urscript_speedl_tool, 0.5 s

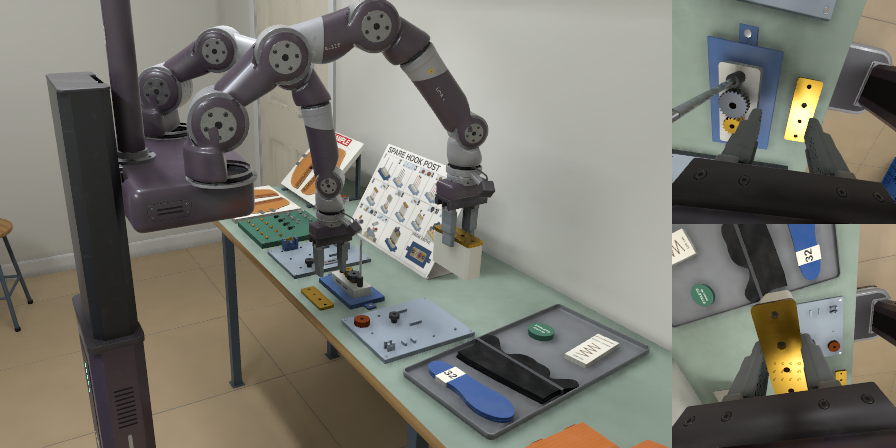R 252 483 1175, 0 100 1, -88 0 -48, 39. L -10 657 1394, 1 100 0, -88 1 -48, 52. Base. Camera 742, 0 36 93, 100 -1 0

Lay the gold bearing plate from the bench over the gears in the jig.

speedl(in_tool([0.000, -0.001, 0.000, 0.00, 0.00, 0.00]), a=5) # right
rq_move(254) # right
speedl(in_tool([-0.002, 0.052, 0.064, 0.00, 0.00, 0.00]), a=5) # left
rq_move(113) # left
set_base([0.000, 0.000, 0.000])
